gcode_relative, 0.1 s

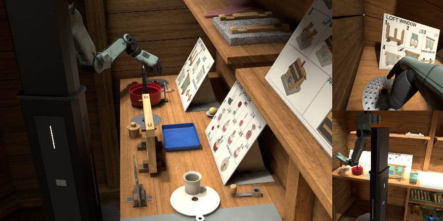R 669 -264 73, 34 -8 -94, -23 -97 0, 37, tips 19 17 149, 20 94 150, 8 52 90, -13 48 80. Base. Camera -1572 -747 954, 88 17 -44, 16 -99 -4

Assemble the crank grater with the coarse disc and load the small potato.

G91 G1 X-1.0 Y-0.3 Z-4.1 A-0.1 B-0.4 C-0.9 S36.7
